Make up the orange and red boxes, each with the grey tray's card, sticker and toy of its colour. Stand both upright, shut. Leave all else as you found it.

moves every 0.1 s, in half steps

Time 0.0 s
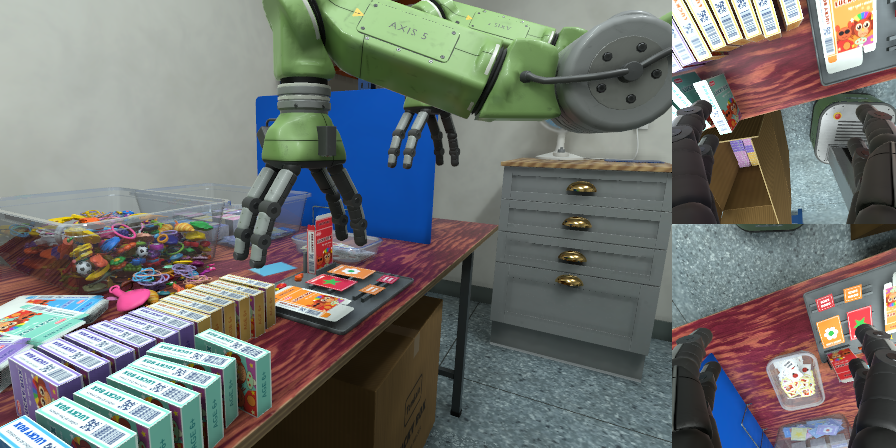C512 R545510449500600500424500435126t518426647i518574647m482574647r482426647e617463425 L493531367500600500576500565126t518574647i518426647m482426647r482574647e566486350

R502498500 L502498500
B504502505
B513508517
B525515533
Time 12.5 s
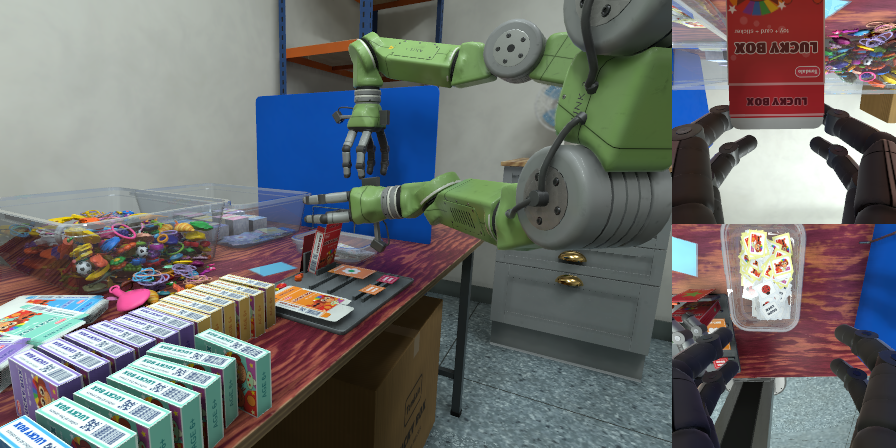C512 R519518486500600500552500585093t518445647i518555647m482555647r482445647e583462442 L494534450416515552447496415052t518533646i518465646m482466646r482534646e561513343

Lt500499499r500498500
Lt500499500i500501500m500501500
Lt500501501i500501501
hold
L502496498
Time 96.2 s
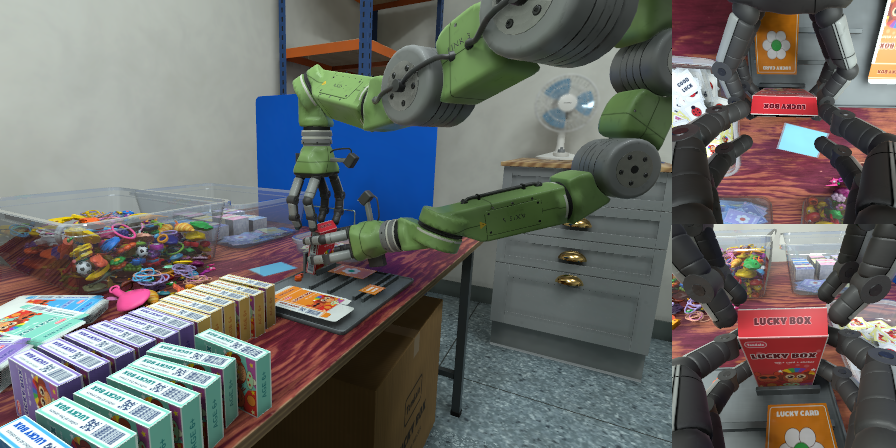C512 R496554450419526552554500584059t518463646i518538646m482538646r482463646e619511421 L493541451501600499446500416060t518538647i518462647m482462647r482538647e532484386

Lt500499500i500502500m500502500r500498500
Lt500499500i500502500
hold
Lt500498500i500502500r500498500
Lm500501500
Li500502500
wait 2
L502498498
hold
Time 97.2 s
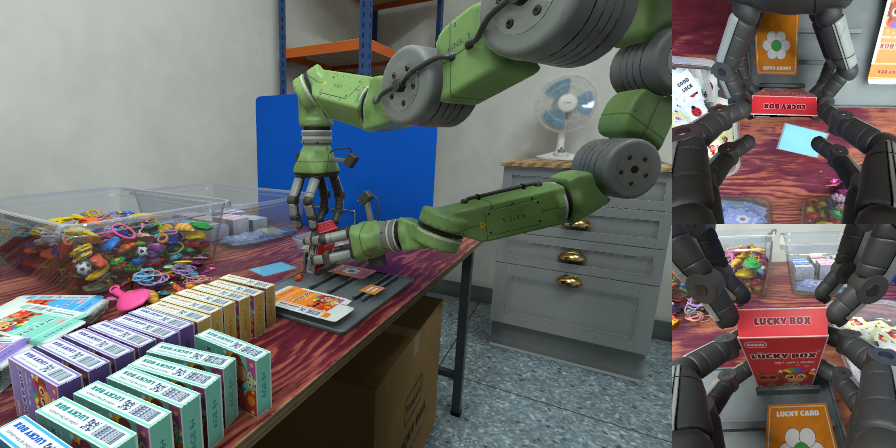C512 R496554450419526552554500584059t518463646i518538646m482538646r482463646e619511421 L493541451501600499446500416059t518537647i518463647m482463647r482536647e532484386

L504496496
L506496494
L506494494
L506494494
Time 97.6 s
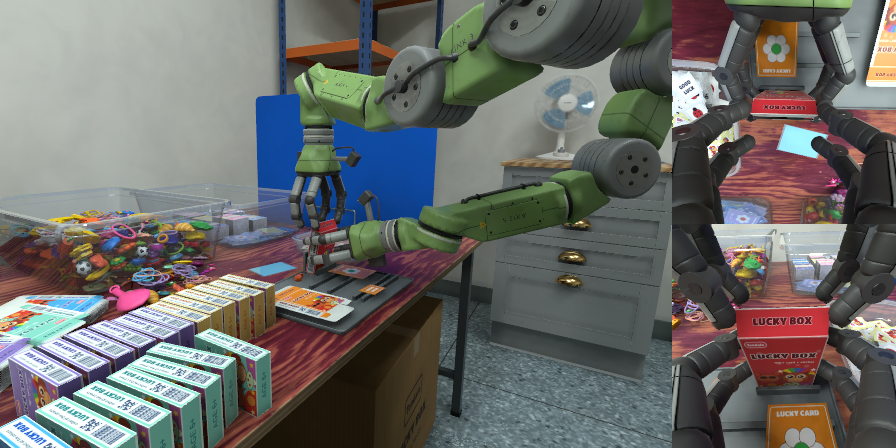C512 R496554450419526552554500584059t518463646i518538646m482538646r482463646e619511421 L494540451501600500446500416059t518537647i518462647m482463647r482536647e533484385

L508496494
L508498494
L508498494
L508500494
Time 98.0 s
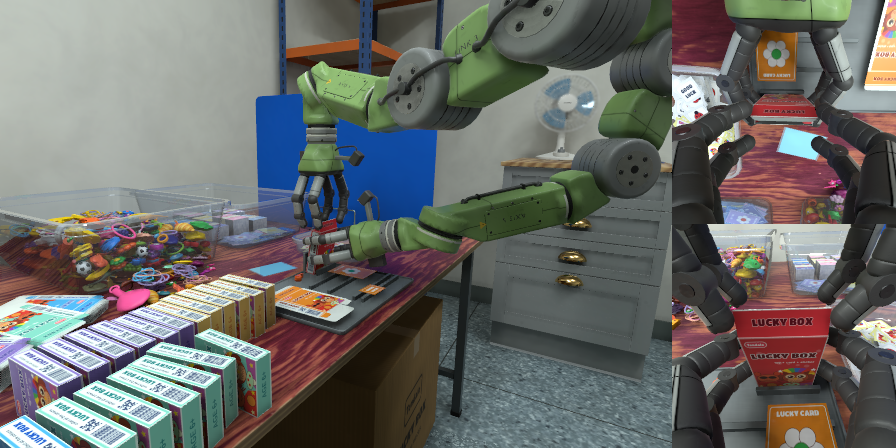C512 R496554450419526552554500584059t518463646i518538646m482538646r482463646e619511421 L496540450501600500446500416057t518537647i518463647m482463647r482536647e534485384

L510500492t500498500i500502500m500502500r500499500
L508502492t500499500i500501500m500501500r500500499
L506502494
L504500496t500501500
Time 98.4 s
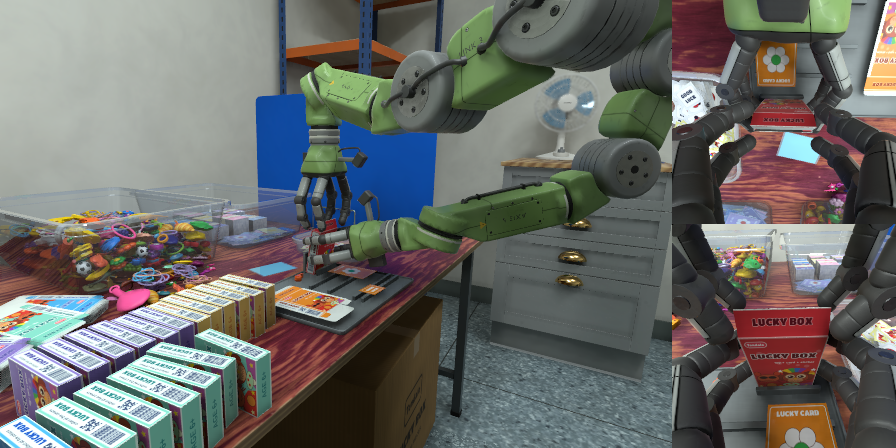C512 R496554450419526552554500584059t518463646i518538646m482538646r482463646e619511421 L497540449501600500446500416055t518535647i518464647m482464647r482536646e535486383

hold
Lr500500501
hold
hold
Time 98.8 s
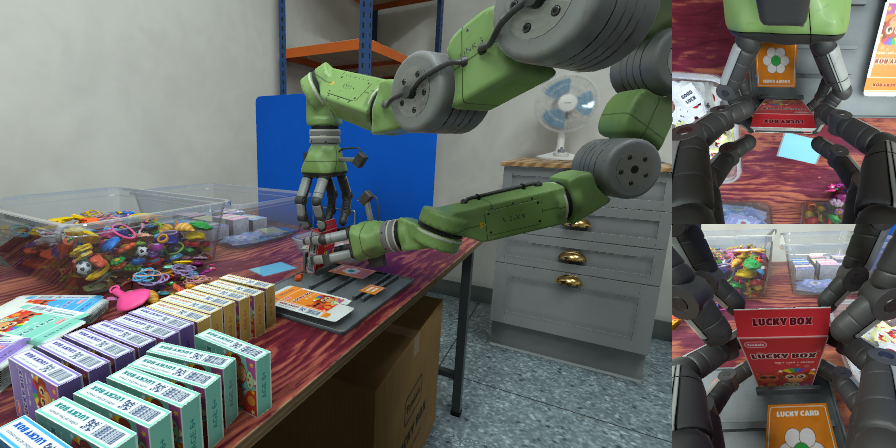C512 R496554450419526552554500584059t518463646i518538646m482538646r482463646e619511421 L497540449501600500446500416056t518536647i518464647m482464647r482536647e535486383

hold
hold
hold
hold
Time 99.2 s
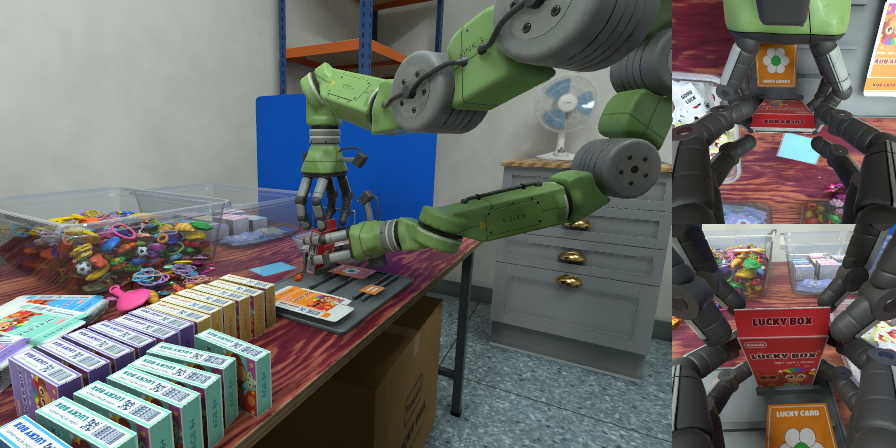C512 R496554450419526552554500584059t518463646i518538646m482538646r482463646e619511421 L497540449501600499446500416056t518536647i518464647m482464647r482536647e535486383

hold
hold
hold
hold
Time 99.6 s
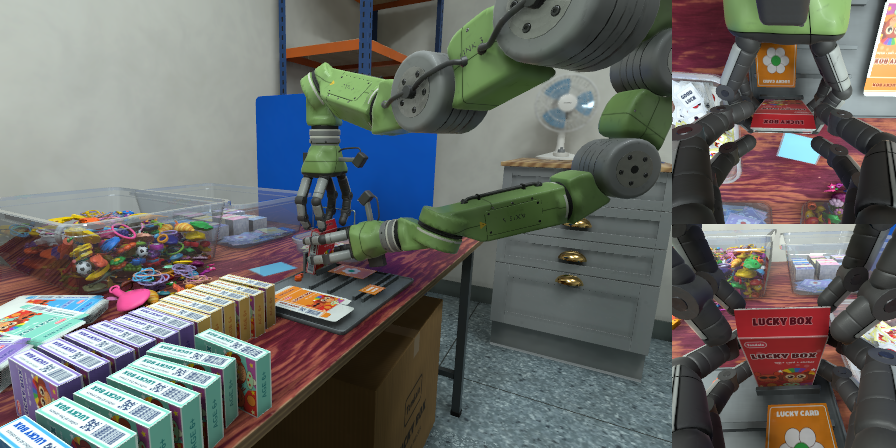C512 R496554450419526552554500584059t518463646i518538646m482538646r482463646e619511421 L497540449501600499446500416056t518536647i518464647m482464647r482536647e535486383

hold
hold
hold
hold
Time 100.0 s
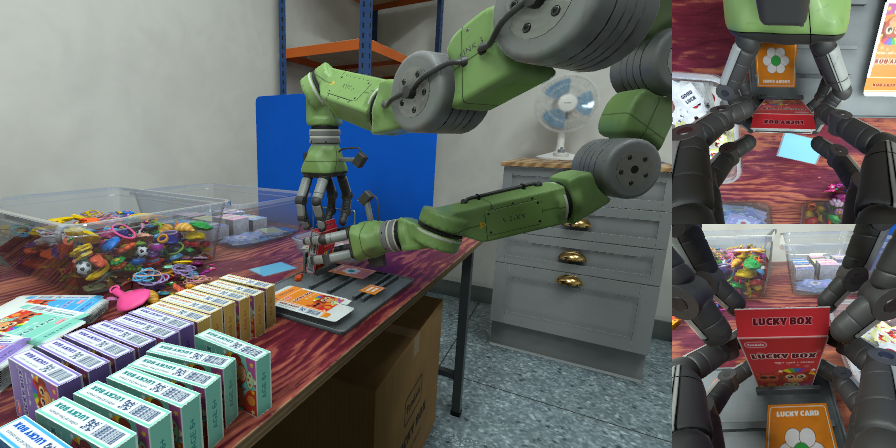C512 R496554450419526552554500584059t518463646i518538646m482538646r482463646e619511421 L497540449501600499446500416056t518536647i518464647m482464647r482536647e535486383

hold
hold
hold
hold
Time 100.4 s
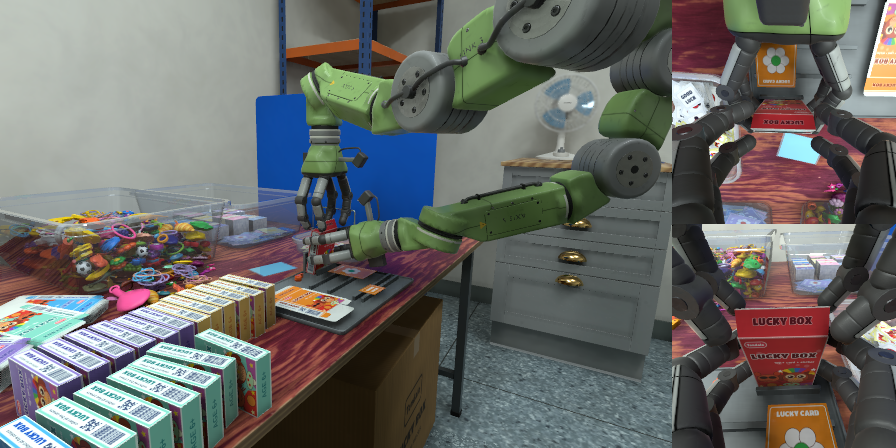C512 R496554450419526552554500584059t518463646i518538646m482538646r482463646e619511421 L497540449501600499446500416056t518536647i518464647m482464647r482536647e535486383

hold
hold
hold
hold
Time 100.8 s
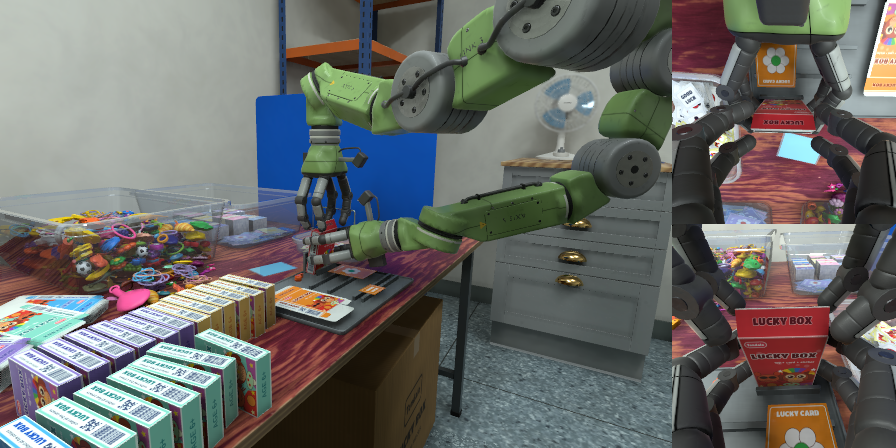C512 R496554450419526552554500584059t518463646i518538646m482538646r482463646e619511421 L497540449501600499446500416056t518536647i518464647m482464647r482536647e535486383

hold
hold
hold
hold
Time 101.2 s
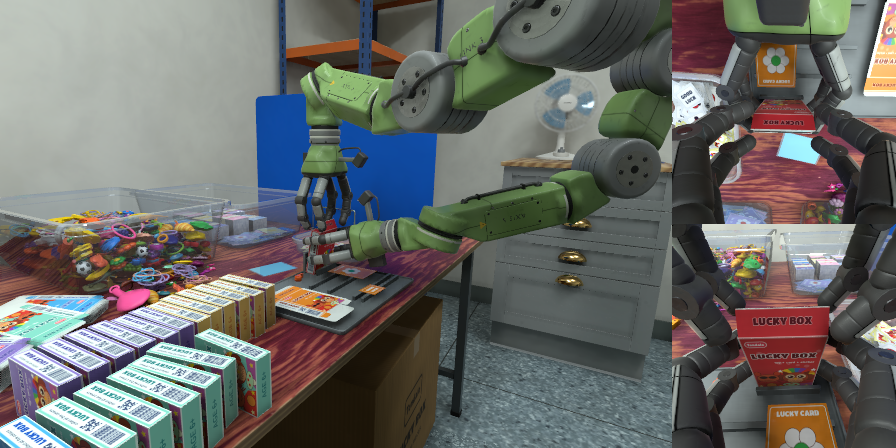C512 R496554450419526552554500584059t518463646i518538646m482538646r482463646e619511421 L497540449501600499446500416056t518536647i518464647m482464647r482536647e535486383

Lt500502500i500498500m500498500r500502500
Lt500505500i500495500m500495500r500505500
hold
Li500496500
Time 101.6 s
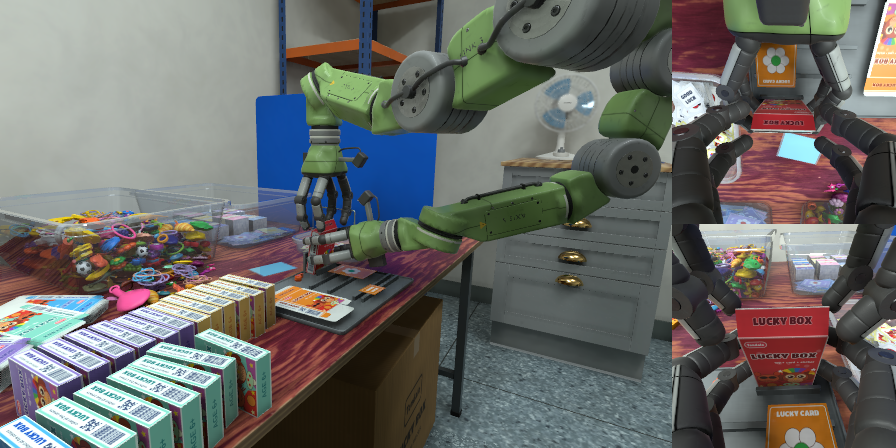C512 R496554450419526552554500584059t518463646i518538646m482538646r482463646e619511421 L497540449501600499446500416064t518540647i518460647m482460647r482540647e535486383

hold
hold
hold
hold
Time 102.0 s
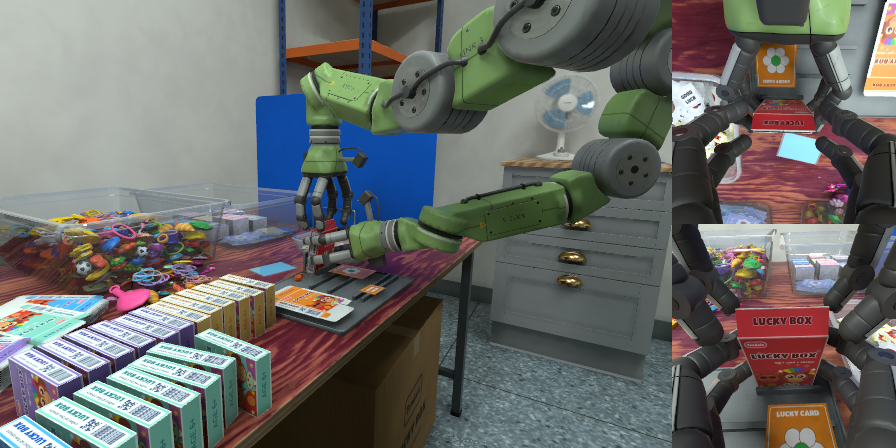C512 R496554450419526552554500584059t518463646i518538646m482538646r482463646e619511421 L497540449501600499446500416066t518541647i518459647m482460647r482540647e535486383

hold
L496496502
L492492506
L488494510
L486498510
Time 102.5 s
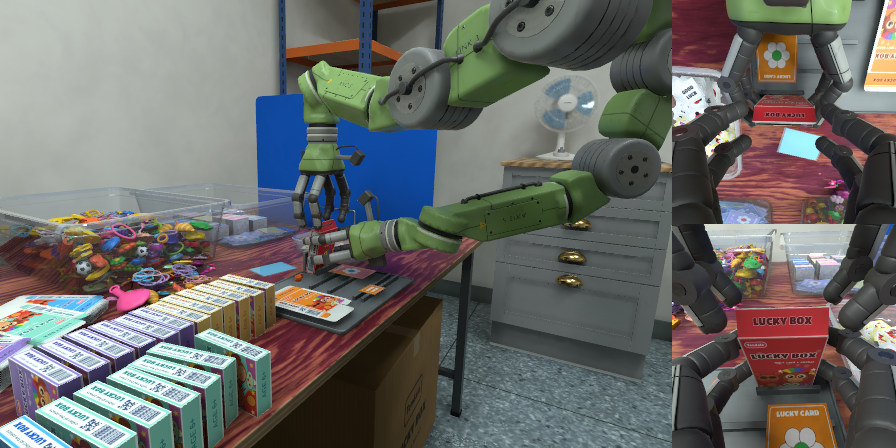C512 R496554450419526552554500584059t518463646i518538646m482538646r482463646e619511421 L495540450501600499446500416066t518541647i518459647m482460647r482540647e534485384

L486502508
L488504506
L494504502
hold
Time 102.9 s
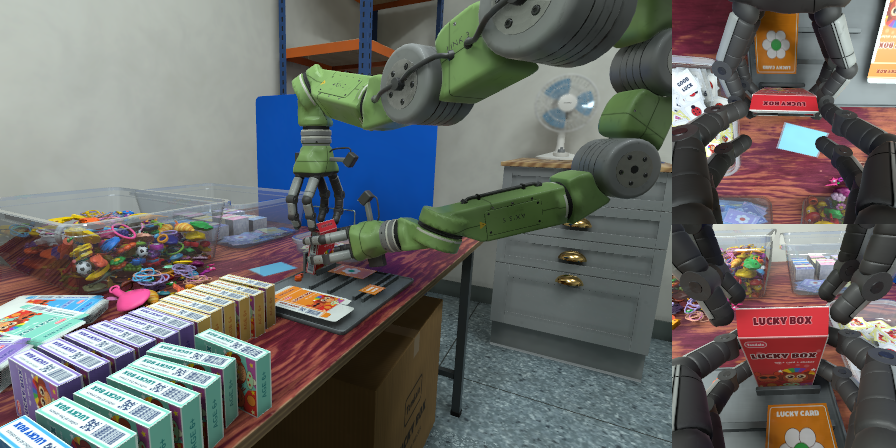C512 R496554450419526552554500584059t518463646i518538646m482538646r482463646e619511421 L493541452501600499446500416066t518541647i518459647m482460647r482540647e532484386

hold
L500498500t500498500i500502500m500502500r500498500
Lt500495500i500505500m500505500r500495500
hold
Lt500499500i500501500m500501500r500499500
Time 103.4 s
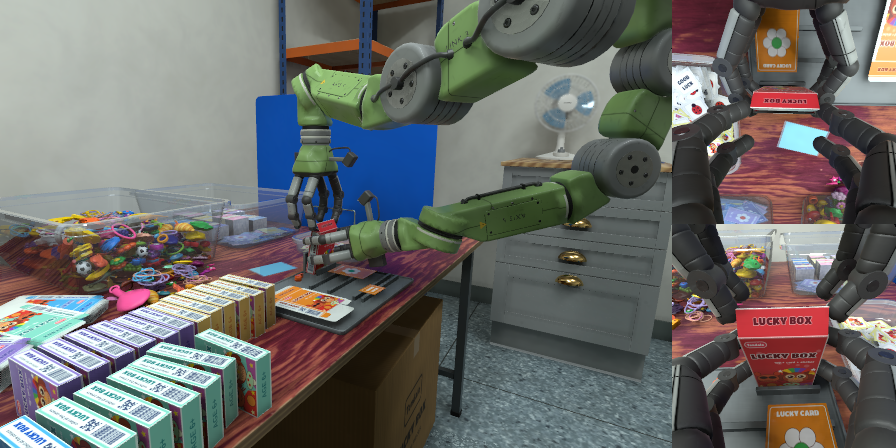C512 R496554450419526552554500584059t518463646i518538646m482538646r482463646e619511421 L492540452501600499446500416059t518537647i518463647m482463647r482537647e532483386

Lt500498499i500503499m500503499r500497499
hold
Lt500497500i500503500
hold
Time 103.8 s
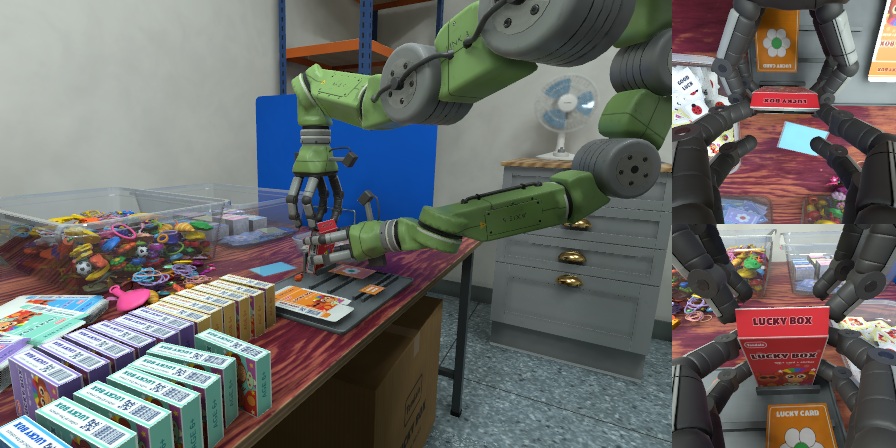C512 R496554450419526552554500584059t518463646i518538646m482538646r482463646e619511421 L492540452501600499446500416057t518537646i518464646m482466646r482535646e532483386

Lm500501500r500499500
hold
hold
L500498500
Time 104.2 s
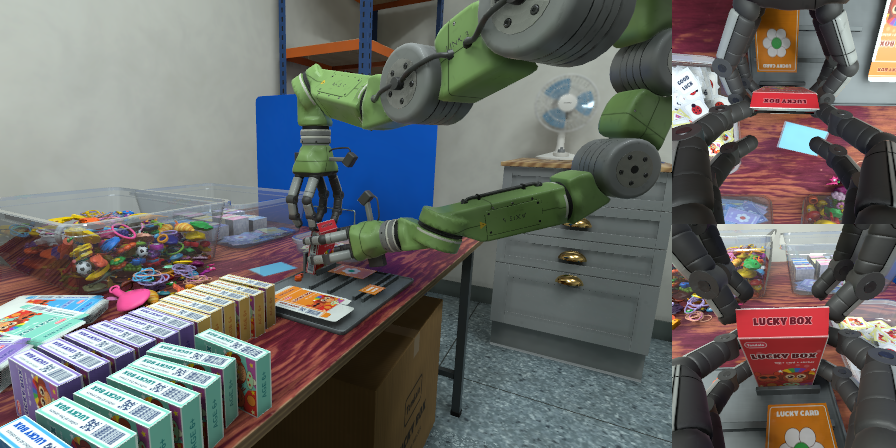C512 R496554450419526552554500584059t518463646i518538646m482538646r482463646e619511421 L492540452501600499446500416057t518537647i518463647m482466646r482534646e532483386

hold
hold
L500496498
hold
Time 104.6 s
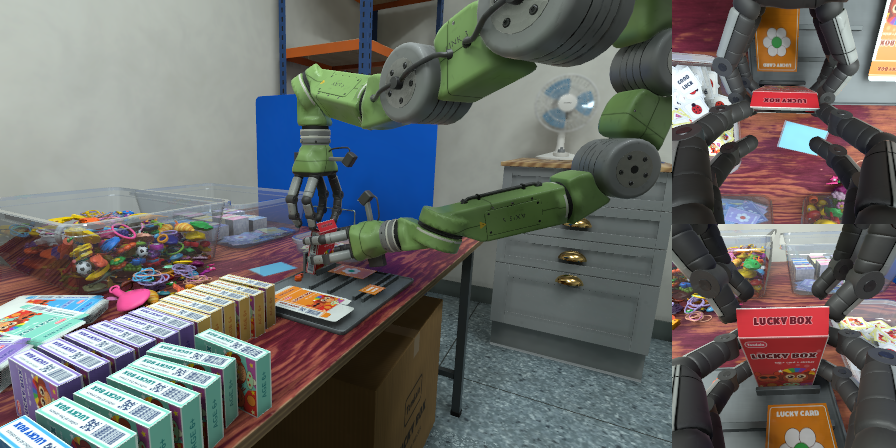C512 R496554450419526552554500584059t518463646i518538646m482538646r482463646e619511421 L492540452501600499446500416057t518537647i518464647m482466646r482534646e532483387

hold
hold
Lt500499500i500501500
Lt500501500i500501500
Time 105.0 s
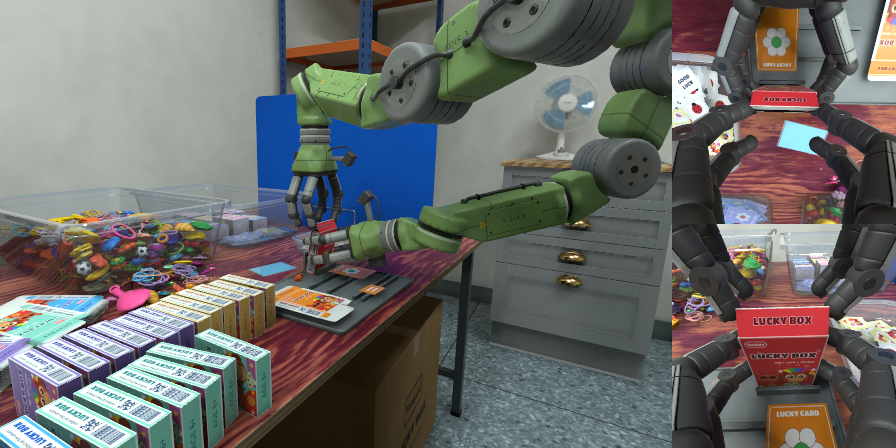C512 R496554450419526552554500584059t518463646i518538646m482538646r482463646e619511421 L492540452501600499446500416057t518537647i518463647m482466646r482534646e532483387

Li500499500m500499500r500501500
Lt500502500i500498500m500498500r500502500
Lt500502500i500497500m500497500r500503500
Lt500503500i500497500m500496500r500504500
Lt500502500i500498500m500495500r500504500
hold
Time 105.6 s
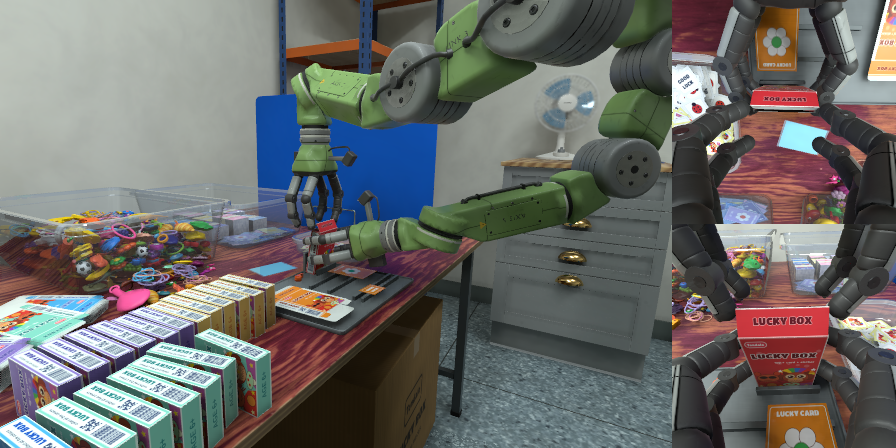C512 R496554450419526552554500584059t518463646i518538646m482538646r482463646e619511421 L492540452501600499446500416063t518540647i518460647m482463646r482537646e532483387

Lr500502501
hold
L502502498
L504506496
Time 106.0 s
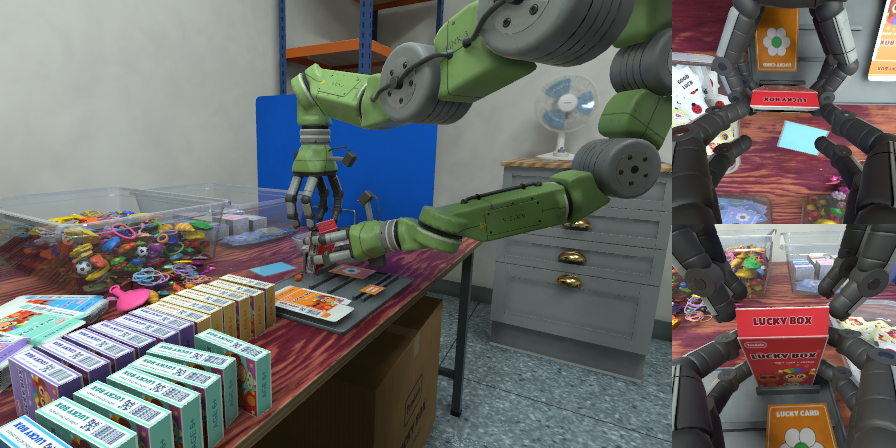C512 R496554450419526552554500584059t518463646i518538646m482538646r482463646e619511421 L492541452501600499446500416064t518540647i518460647m482460646r482540647e532483387

L504508496
hold
L502500498
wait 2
Lt500499500i500501500m500500501r500499500
Lt500496499i500506499m500506500r500494499
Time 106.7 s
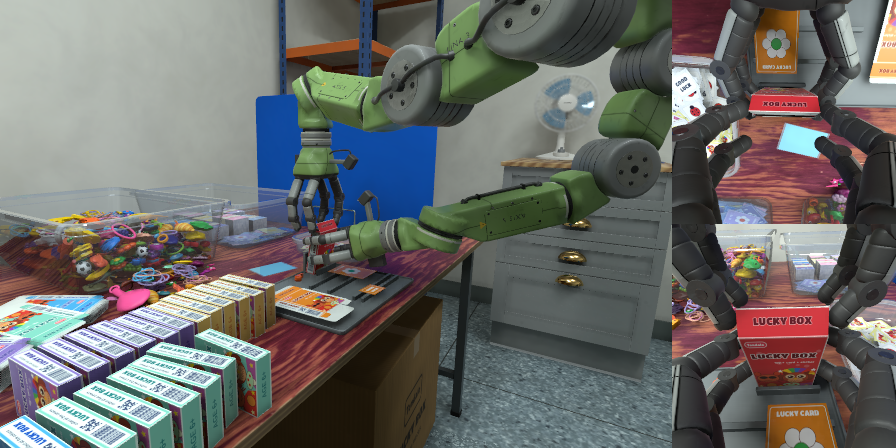C512 R496554450419526552554500584059t518463646i518538646m482538646r482463646e619511421 L493542452501600499446500416064t518540647i518460647m482460646r482540647e532484386

Lt500498500i500502500m500502501r500498500
Lt500498500i500503500m500503500r500497500
Lt500494499i500507499m500507499r500493499
Lt500494499
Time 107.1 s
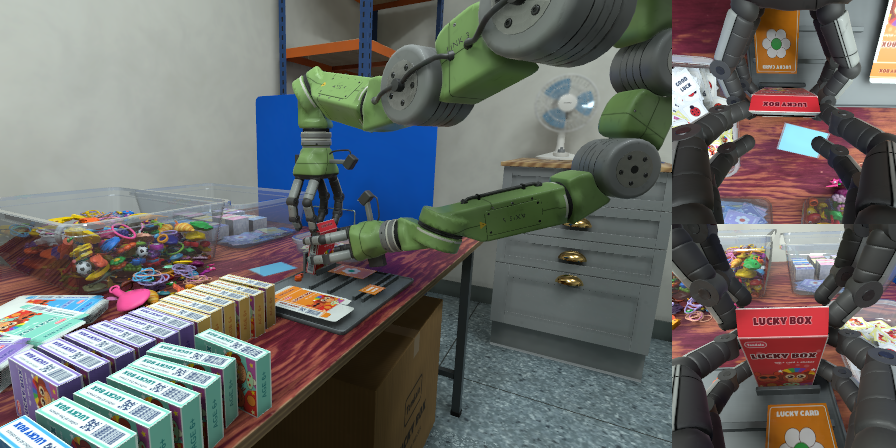C512 R496554450419526552554500584059t518463646i518538646m482538646r482463646e619511421 L493542452501600499446500416056t518537646i518464646m482464647r482535647e532484386

Lt500494499i500508499m500507499r500493499
hold
Li500504500m500501500
Lt500498500i500502500m500499500r500501500
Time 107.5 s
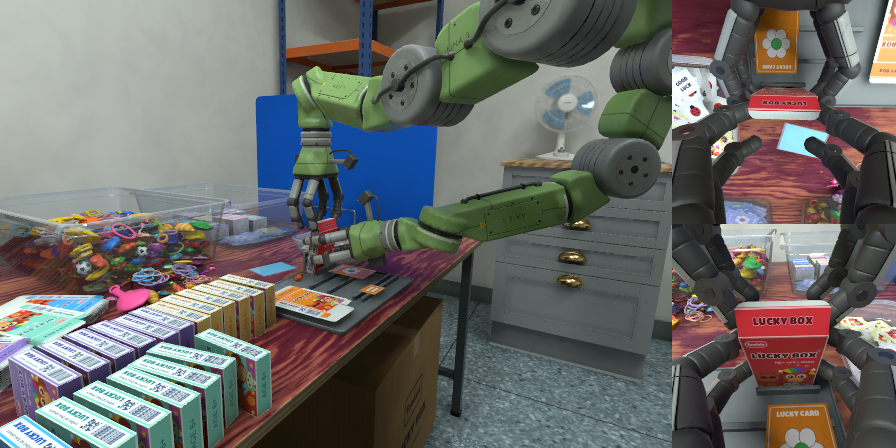C512 R496554450419526552554500584059t518463646i518538646m482538646r482463646e619511421 L493541452501600500446500416049t518533646i518468646m482471646r482529646e532484386

hold
Li500500501m500498501r500502501
Lt500499501m500498501r500502501
hold
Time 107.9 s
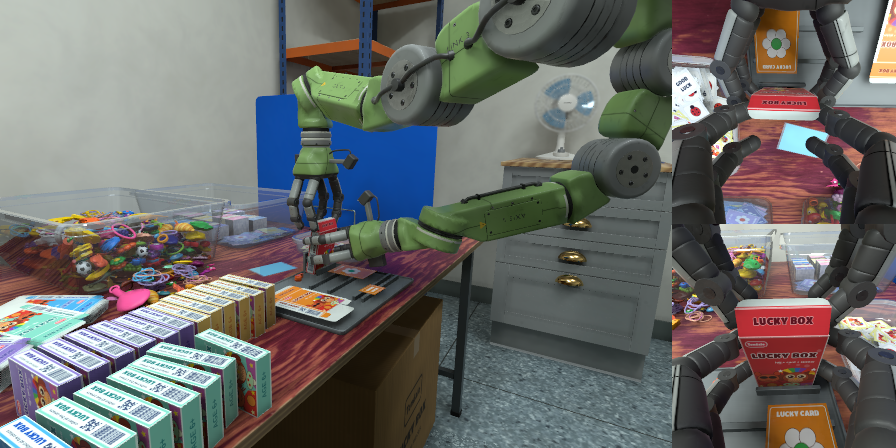C512 R496554450419526552554500584059t518463646i518538646m482538646r482463646e619511421 L493541452501600500446500416049t518533646i518468646m482469646r482531646e532484386

Lm500499500
Lt500500499i500499500m500499500r500501500
L502498498t500503500i500496500m500496500r500504500
Lt500506500i500493500m500493500r500508500
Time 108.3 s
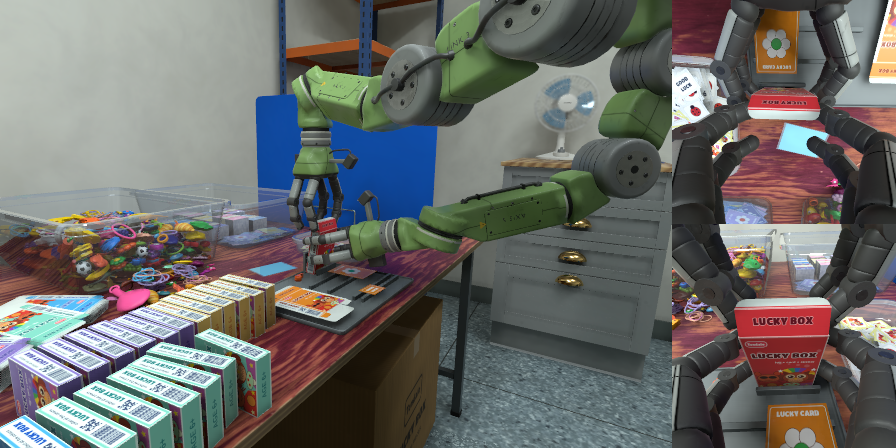C512 R496554450419526552554500584059t518463646i518538646m482538646r482463646e619511421 L493541452501600500446500416050t518534646i518467647m482467646r482532647e532484386

Lt500506500i500493500m500493500r500508500
L500498500i500495500
L498496500
L494492502
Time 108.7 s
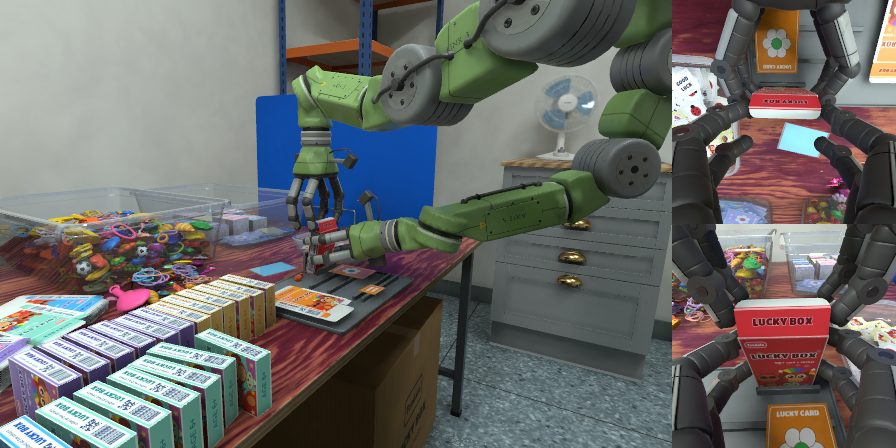C512 R496554450419526552554500584059t518463646i518538646m482538646r482463646e619511421 L493541452501600499446500416063t518540647i518461647m482461646r482539647e532484386

L490490506
L488488508
L486486508
L490490506
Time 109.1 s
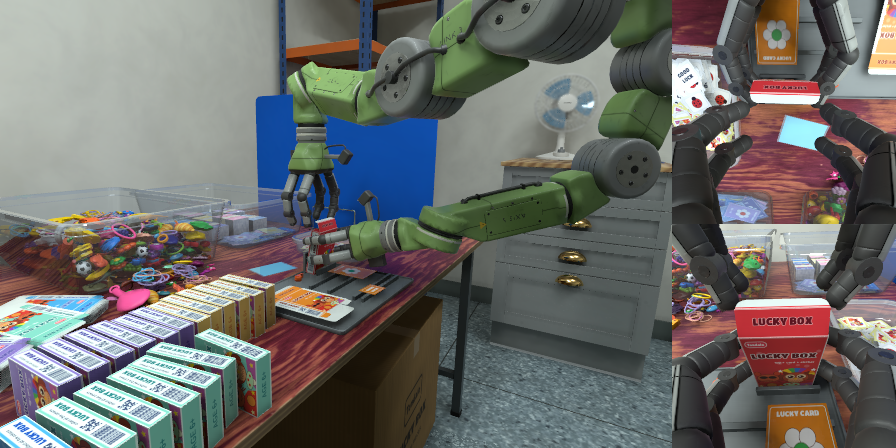C512 R496554450419526552554500584059t518463646i518538646m482538646r482463646e619511421 L490539453501600499446500416063t518540647i518461647m482461646r482540647e530481388

hold
hold
L502496498
hold
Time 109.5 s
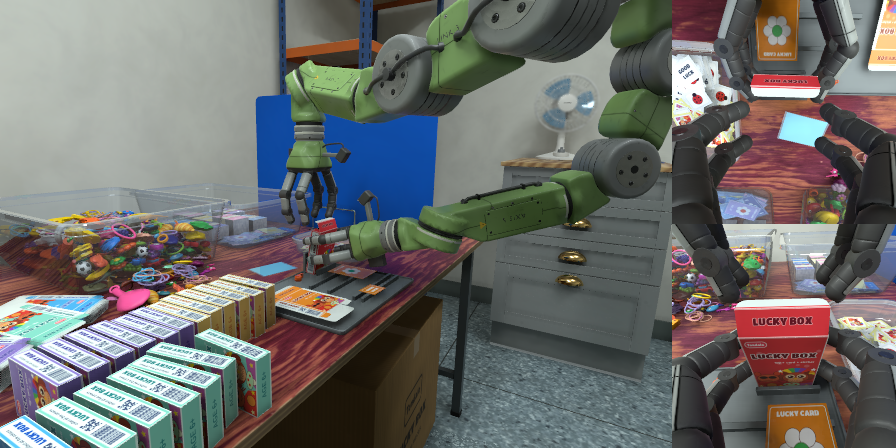C512 R496554450419526552554500584059t518463646i518538646m482538646r482463646e619511421 L489538454501600499446500416063t518540647i518461647m482461646r482540647e530480389

hold
hold
hold
hold
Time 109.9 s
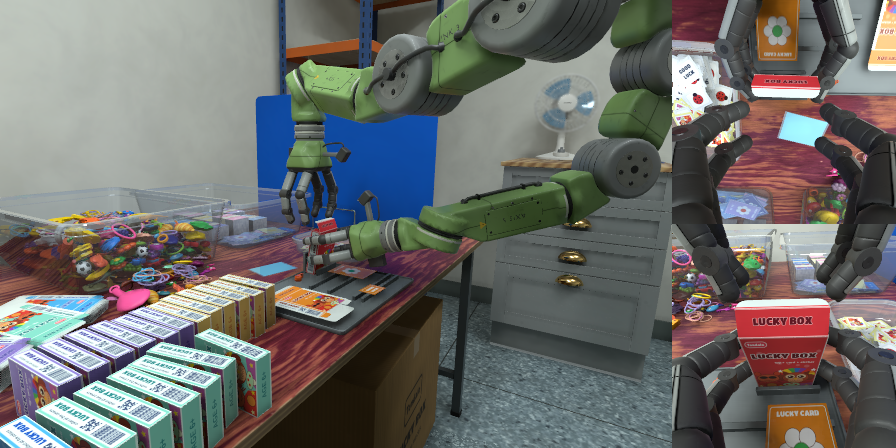C512 R496554450419526552554500584059t518463646i518538646m482538646r482463646e619511421 L489538454501600499446500416063t518540647i518461647m482461646r482540647e530480389

hold
hold
hold
hold
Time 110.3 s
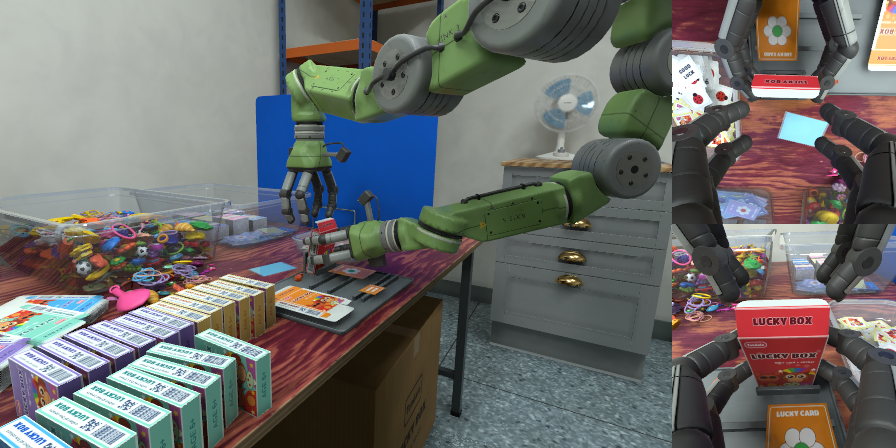C512 R496554450419526552554500584059t518463646i518538646m482538646r482463646e619511421 L489538454501600499446500416063t518540647i518461647m482461646r482540647e530480389

hold
hold
hold
hold
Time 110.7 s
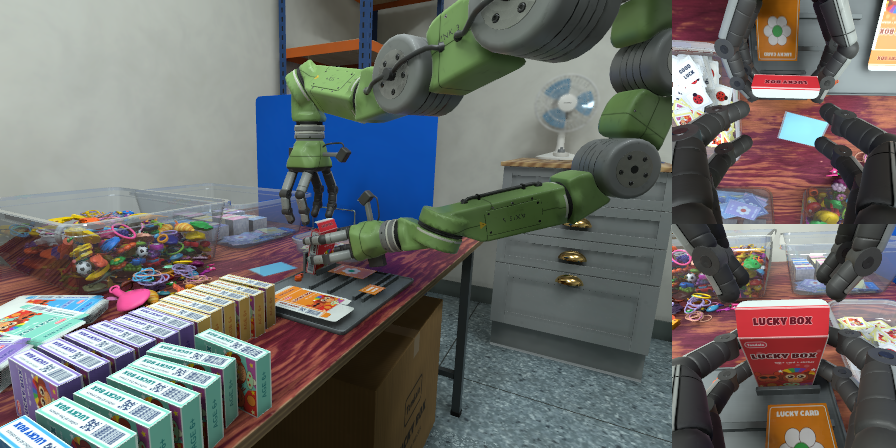C512 R496554450419526552554500584059t518463646i518538646m482538646r482463646e619511421 L489538454501600499446500416063t518540647i518461647m482461646r482540647e530480389

hold
L504496496t500494500i500506500m500506500r500494500
L508492494t500489500i500511500m500511500r500489500
L508494494t500488500i500512500m500512500r500488500
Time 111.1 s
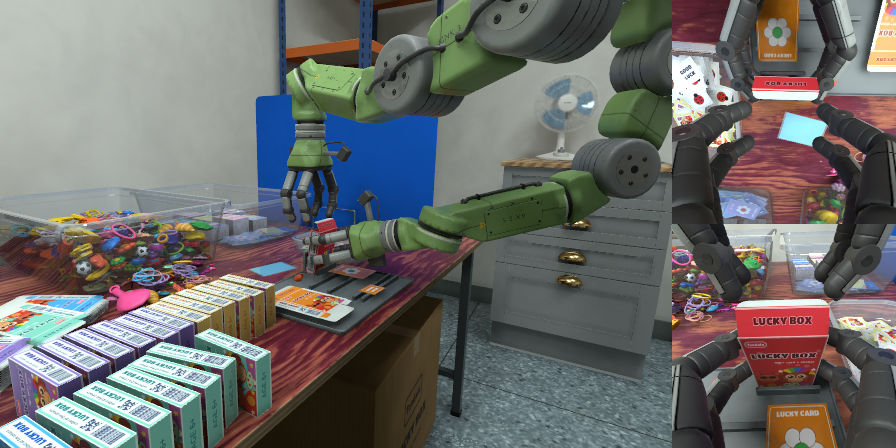C512 R496554450419526552554500584059t518463646i518538646m482538646r482463646e619511421 L490538454501600500446500416054t518535647i518465647m482465647r482535647e530481388

L504496496t500488500i500512500m500512500r500488500
Lt500496499i500506499m500506499r500494499
Lt500485495i500522493m500522493r500478493
Lt500497500i500503500m500503500r500497500
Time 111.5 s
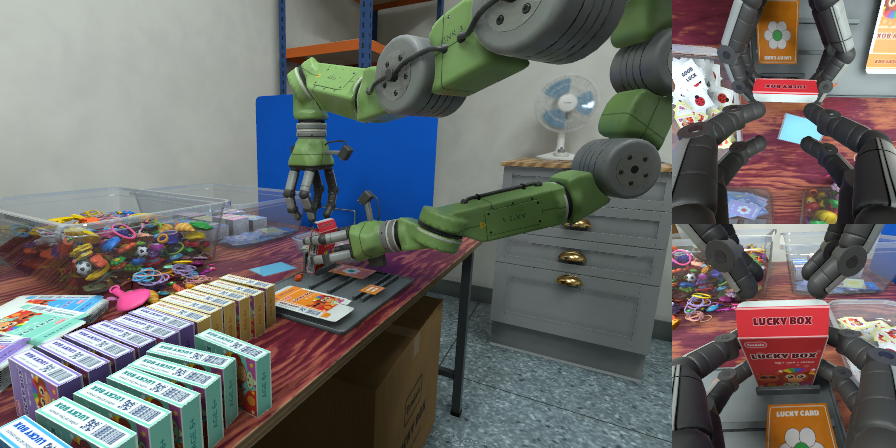C512 R496554450419526552554500584059t518463646i518538646m482538646r482463646e619511421 L490537453501600499446500416029t518523645i518478645m482478645r482522645e530481388

Lt500491498i500512497m500512497r500488497
Lt500483494i500523490m500523490r500477490
Lt500503502i500495502m500495502r500505502
hold
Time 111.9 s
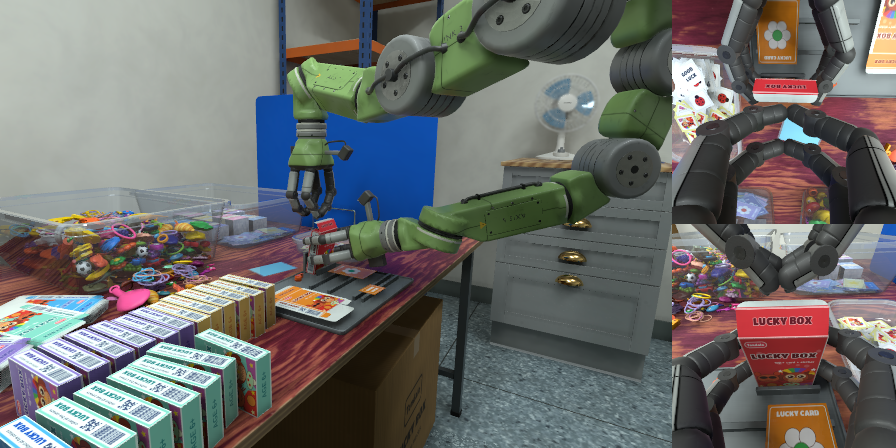C512 R496554450419526552554500584059t518463646i518538646m482538646r482463646e619511421 L490537453501600499446500416000t518510642i518495640m482494641r482507641e530481388

hold
Lt500505501
hold
hold
hold
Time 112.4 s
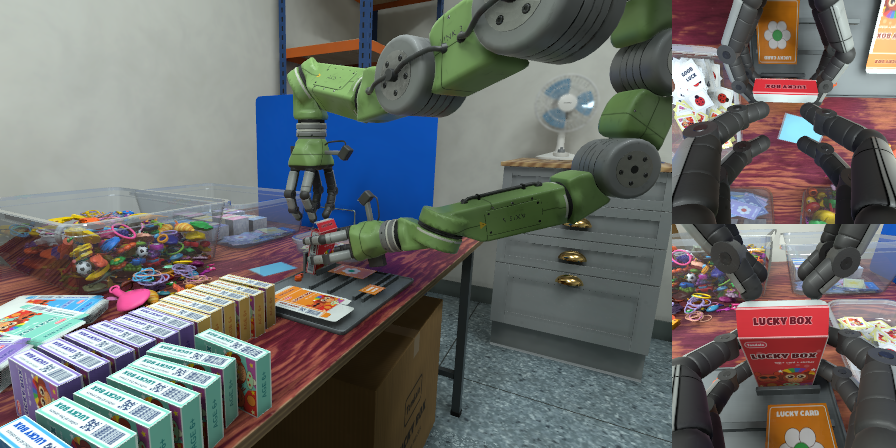C512 R496554450419526552554500584059t518463646i518538646m482538646r482463646e619511421 L490537453501600499446500416027t518522647i518479647m482479646r482522646e530481388

L502500498
L502502498
hold
L500502498
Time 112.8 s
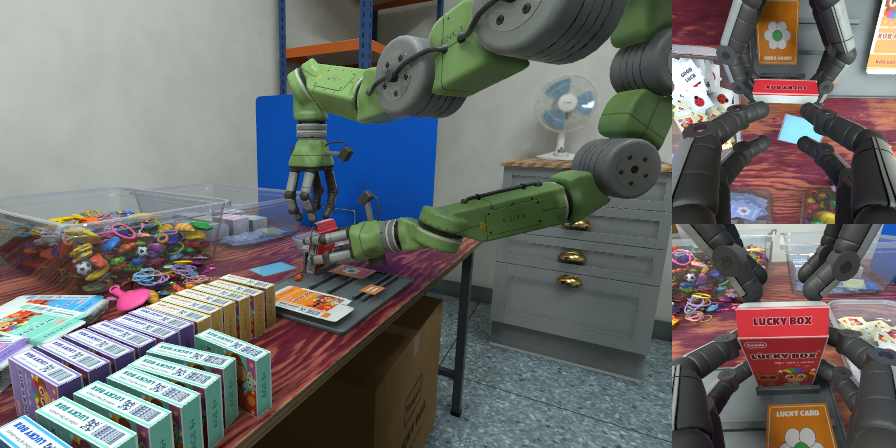C512 R496554450419526552554500584059t518463646i518538646m482538646r482463646e619511421 L490538453501600499446500416027t518522647i518479647m482479646r482522646e530481388

L500502498
L500502498
hold
L502502498
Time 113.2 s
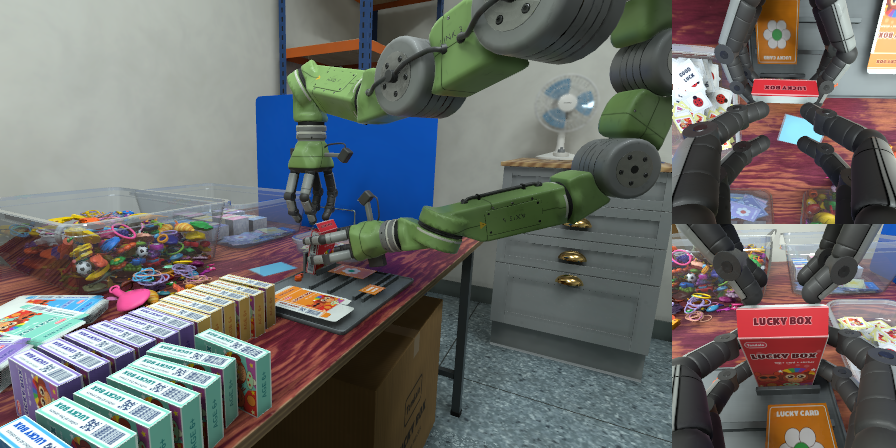C512 R496554450419526552554500584059t518463646i518537646m482538646r482463646e619511421 L490538453501600499446500416027t518522647i518478647m482479646r482522646e530481388

hold
L502502498
hold
L502500498
